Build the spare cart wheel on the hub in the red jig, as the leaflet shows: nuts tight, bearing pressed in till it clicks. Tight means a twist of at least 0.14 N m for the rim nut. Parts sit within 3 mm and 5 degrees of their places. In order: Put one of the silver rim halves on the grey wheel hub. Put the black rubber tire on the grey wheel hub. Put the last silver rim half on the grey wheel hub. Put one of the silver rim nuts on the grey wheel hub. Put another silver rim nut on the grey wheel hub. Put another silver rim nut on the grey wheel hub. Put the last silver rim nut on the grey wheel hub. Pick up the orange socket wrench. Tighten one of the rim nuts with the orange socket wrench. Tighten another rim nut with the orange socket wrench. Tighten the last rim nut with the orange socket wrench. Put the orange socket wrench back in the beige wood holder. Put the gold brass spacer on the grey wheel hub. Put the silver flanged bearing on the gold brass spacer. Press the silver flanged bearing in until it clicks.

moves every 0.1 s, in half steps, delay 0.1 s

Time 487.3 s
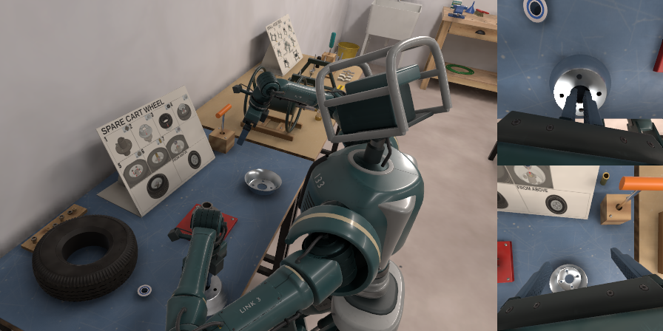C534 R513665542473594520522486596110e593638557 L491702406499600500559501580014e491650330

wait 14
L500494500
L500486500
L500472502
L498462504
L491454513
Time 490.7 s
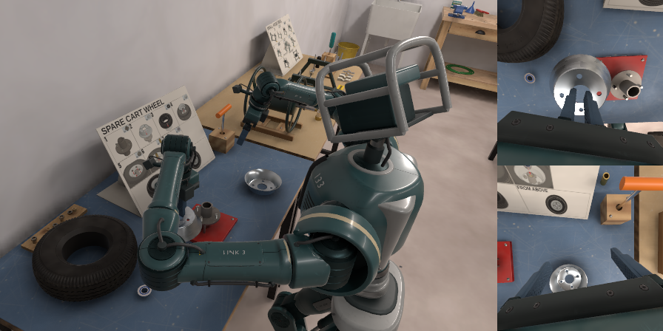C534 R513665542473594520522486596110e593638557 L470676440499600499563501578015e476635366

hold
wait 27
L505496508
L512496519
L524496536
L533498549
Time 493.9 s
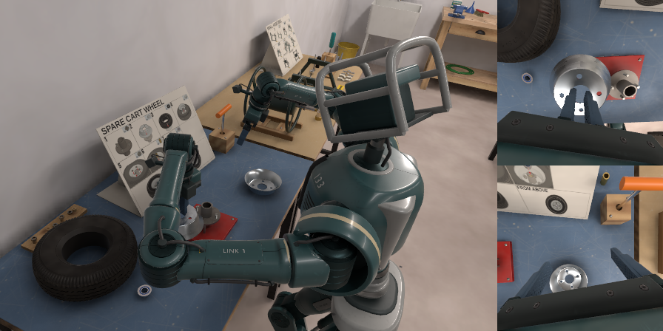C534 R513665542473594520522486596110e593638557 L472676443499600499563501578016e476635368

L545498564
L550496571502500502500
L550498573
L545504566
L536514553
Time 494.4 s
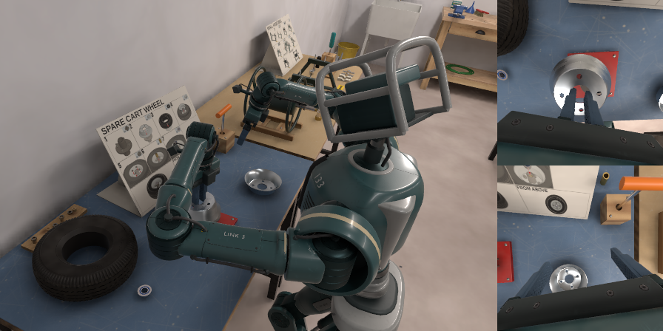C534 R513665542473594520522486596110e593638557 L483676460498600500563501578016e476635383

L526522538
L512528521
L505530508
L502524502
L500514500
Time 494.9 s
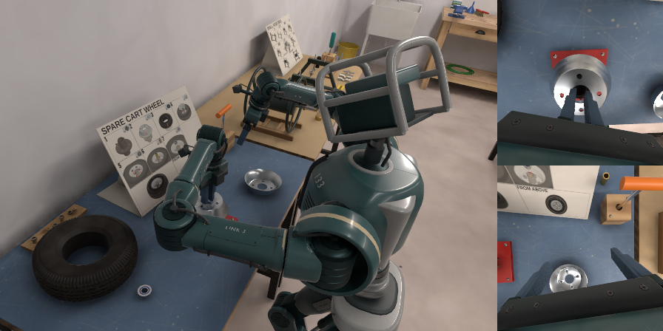C534 R513665542473594520522486596110e593638557 L488683467498600500563501578016e477638392

L500506500
hold
hold
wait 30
L502500500500502500500
hold
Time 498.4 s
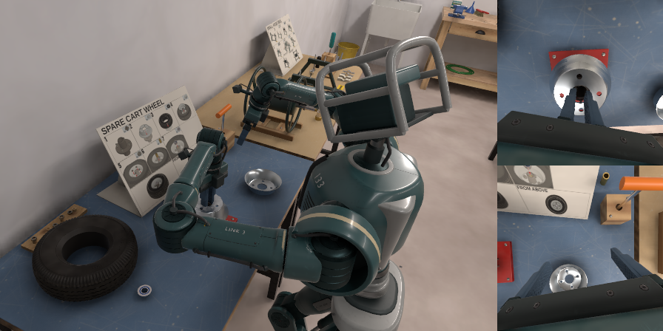C534 R513665542473594520522486596110e593638557 L488685467498600500563501578016e477639392

L500502498
L500504498
L500506500
L500504500
hold
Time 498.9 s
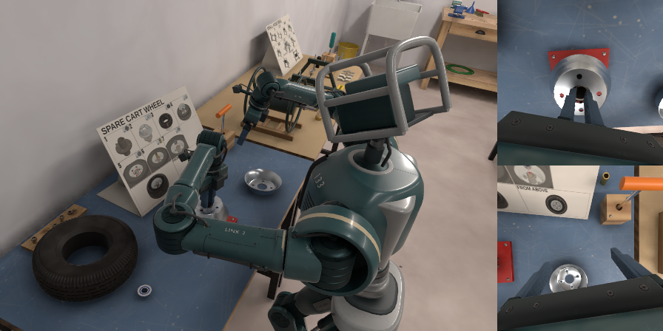C534 R513665542473594520522486596110e593638557 L488686467498600500564501577016e477639392

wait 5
L500500500500500500492
hold
hold
L500500500500500500503
L500500500
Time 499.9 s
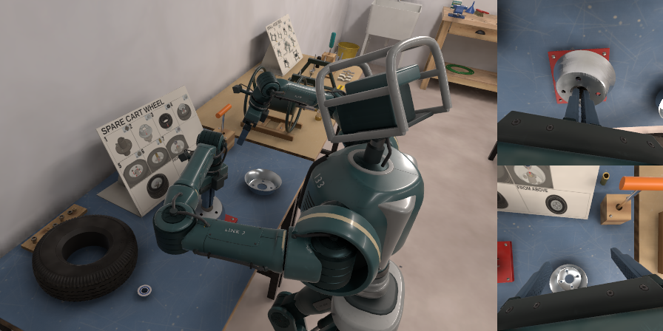C534 R513665542473594520522486596110e593638557 L488686467498600500564501577006e477639392

hold
hold
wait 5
L500494500
L498490502500504500500
L493488509504516504500
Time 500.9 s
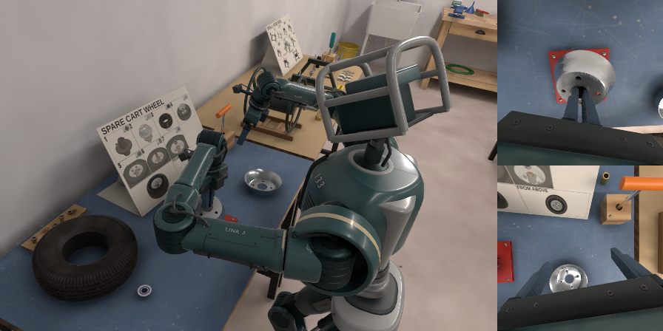C534 R513665542473594520522486596110e593638557 L488686467498600500564501577008e477639392

L488490515509526507500
L488496515509524507500
L491502513505518506500
L495506509502510504500
L498506504
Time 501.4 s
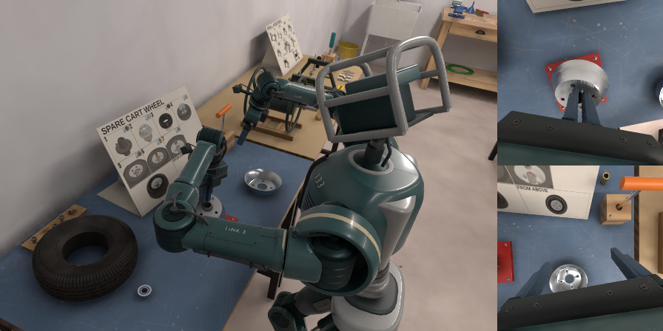C534 R513665542473594520522486596110e593638557 L486684470494600506577501564008e477638392

L500506500
L500508500
L498510502
hold
L498508502
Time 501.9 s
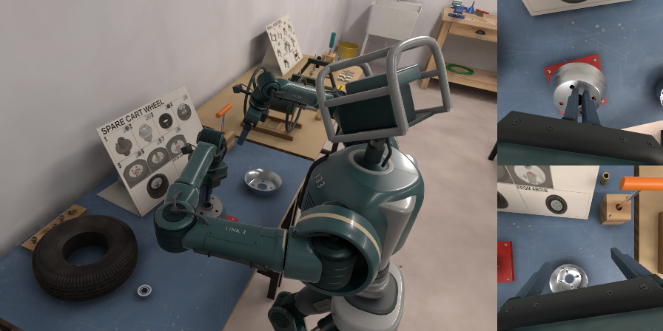C534 R513665542473594520522486596110e593638557 L485685470493600506577501564008e477639392

L498504502
L496504502
L496504504
hold
L500500502
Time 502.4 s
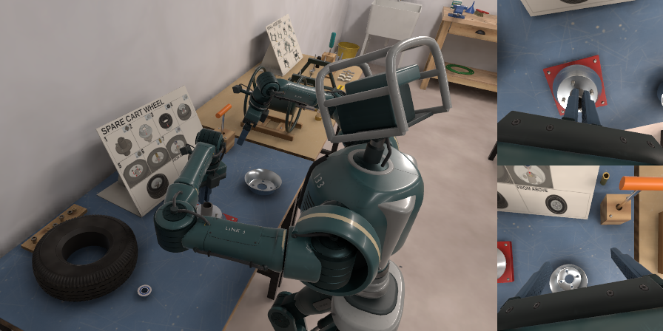C534 R513665542473594520522486596110e593638557 L485686471493600506577501564008e478639393

hold
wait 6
L500492500
L498484498
L491476493500498500500
L480474482500494502500
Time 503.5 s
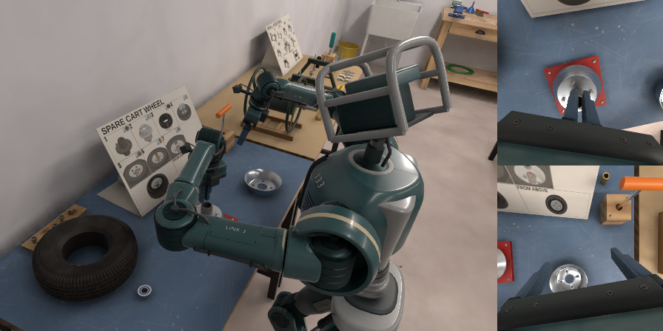C534 R513665542473594520522486596110e593638557 L485684471493600506577501564008e478638393

L462474464500490504500
L446480447501486506510
L431490431501480508500
L420498422503476508518
L415502416503476510500
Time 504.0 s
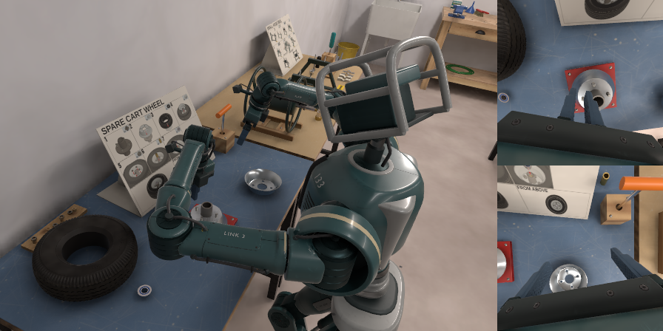C534 R513665542473594520522486596110e593638557 L474679461489599506570504572018e476635382

L413504414503476510515
L415504414503476510500
L413504412503474510515
L413504414505476510500
L413504416505476510514
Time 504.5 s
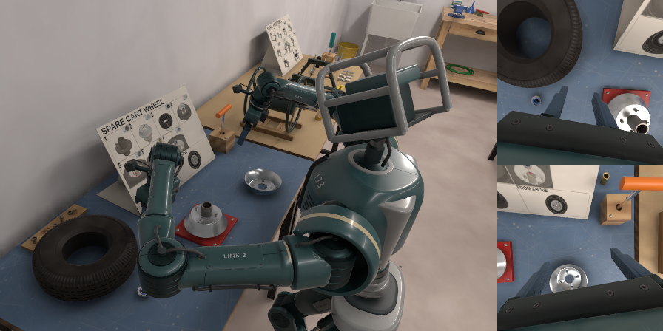C534 R513665542473594520522486596110e593638557 L451680438479598506552506586051e476636361

L413502414505476512500
L413502414505476512514
L413502414507476511500
L413504416507476509515
L424502425505480510500
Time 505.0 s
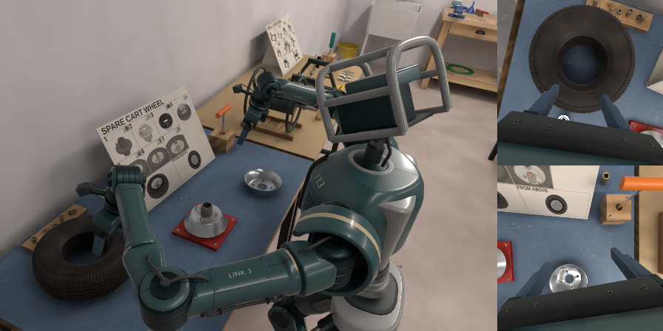C534 R513665542473594520522486596110e593638557 L428681416470595506532504595076e480637347

L435502436505484508515
L455500456505488506500e507496485
L471500471502492504500e505492489
L487500487500496504500e502496496
L495500494500498502500
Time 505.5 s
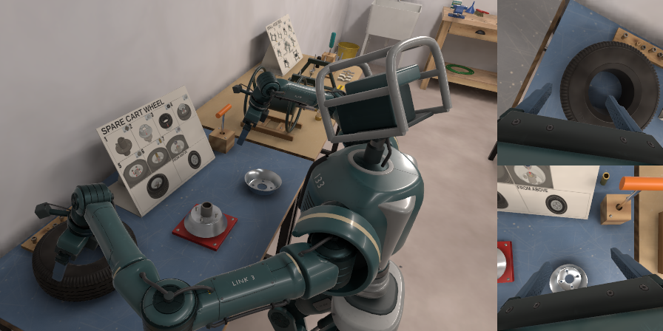C534 R513665542473594520522486596110e593638557 L413681402464593505518502598100e483637342

hold
L500500500
hold
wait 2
L498506498
L494514497
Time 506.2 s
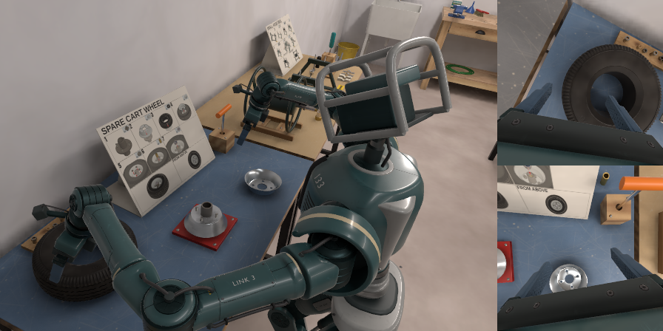C534 R513665542473594520522486596110e593639557 L413681401463593505518502598100e483637341

L490528497500498500500
L490538497
L492548497
L496552498
L498546500
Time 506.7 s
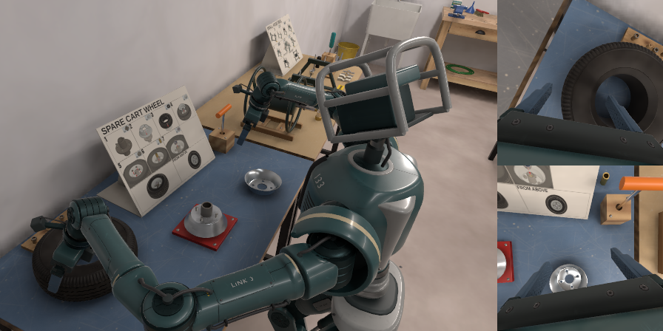C534 R513665542473594520522486596110e593639557 L410690400463593505517502599100e483640342

L500536500
L500524500
L500514500
hold
hold
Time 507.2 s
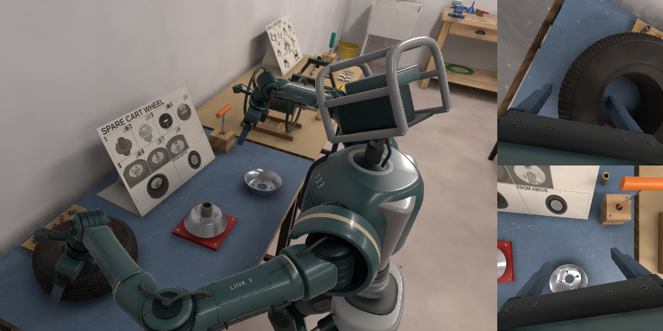C534 R513665542473594520522486596110e593639557 L410697400463593505517502599100e483644342

L500500500500500500460
L500500500500500500460
L500500500500500500460
L500500500500500500460
L500500500500500500460
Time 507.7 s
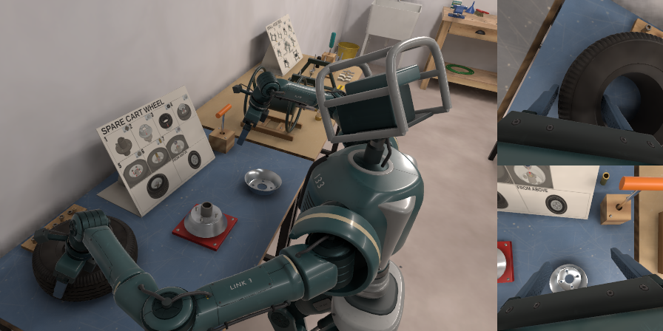C534 R513665542473594520522486596110e593639557 L410697400463593505517502599073e483644342

L500500500500500500460
L500500500500498500490
L500500500500498500490
L500500500500498500490
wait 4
L500492500
L500484500
L500466500
L500450502502500502500
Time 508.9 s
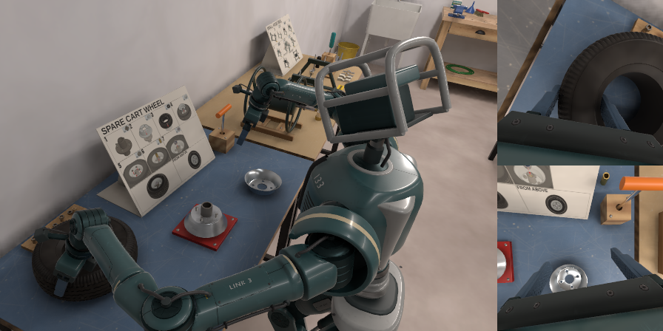C534 R513665542473594520522486596110e593639557 L410696400463593503516503599071e483643342

L505434510506502501500
L516428514506504499500
L529430527506508499500
L544442538506514499500
L562452552506518499500
